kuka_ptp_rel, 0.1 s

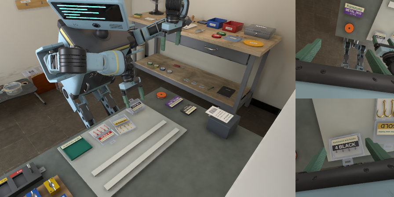R joints 147 13 -109 125 82 -72 112, 412 -16 63, 35 1 -94, 1 -100 -1, 96. L joints 154 45 -80 103 121 -114 66, 429 228 317, 0 0 -100, 0 -100 0, 110. Torso joints 316. Base. Camera 1045 -602 687, -56 60 -57, 72 69 2

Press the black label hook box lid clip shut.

R: PTP_REL {A1 -0.05, A2 0.09, A3 0.05, A4 -0.08, A5 0.02, A6 -0.05, A7 -0.16}
R: GRIP(102.4)
